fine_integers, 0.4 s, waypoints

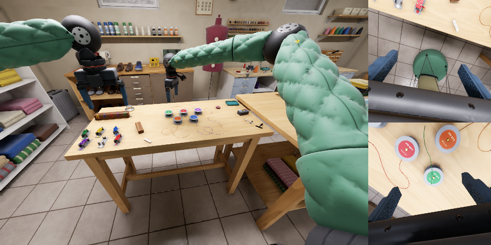R 904 -130 153, 0 0 -100, -84 55 0, 110. L 623 154 271, 0 0 -100, 0 -100 0, 110. Camera 149 -20 481, 79 -20 -58, -24 -97 0
90423,-12976,15253,-14929,27615,-63,10997,62268,15441,27109,-31413,21,27,11000

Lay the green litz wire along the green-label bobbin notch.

done
